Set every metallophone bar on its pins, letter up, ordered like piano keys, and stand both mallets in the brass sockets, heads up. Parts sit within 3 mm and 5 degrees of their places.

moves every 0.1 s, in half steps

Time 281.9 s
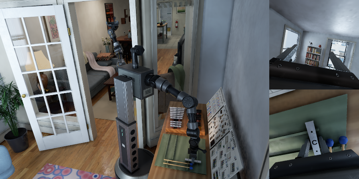C524 R601809553500600500470500404032e595687586 L432541812498467406400503501110e437625839

R498504495500500500480
hold
hold
R499504497
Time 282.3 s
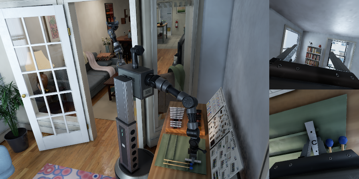C524 R601809553500600500470500405021e595687586 L432541812498467406400503501110e437625839

R499488497
R497458497
R497424497
R495400502e470368460 Le506506505
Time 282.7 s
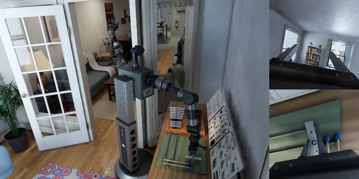C524 R601799553500600500470500405021e594677582 L433541812498467406400503501110e437625839

R495402526e465374467
R495422559
R494456596
R492482610500498500500
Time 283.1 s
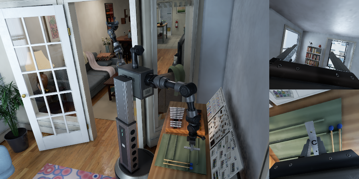C524 R600785566500600500470500404021e587655577 L432541812498467406400503501110e437625839

R491498614
R491504614
R488502615502498501500
R488502615
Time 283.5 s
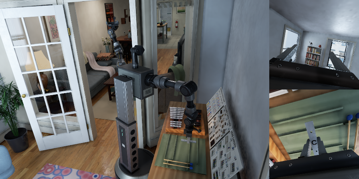C524 R599785589500600500472500404021e588653578 L432541812498467406400503501110e437625839

R489502618
R491502619
R491504619500498500500
R490504616
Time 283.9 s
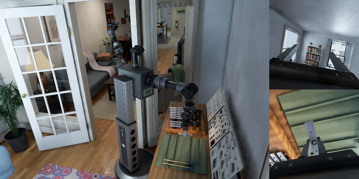C524 R598785613500600500473500404021e591659580 L432541812498467406400503501110e437625839

R490504616
R488502615
R490502616500498500500
R490502616
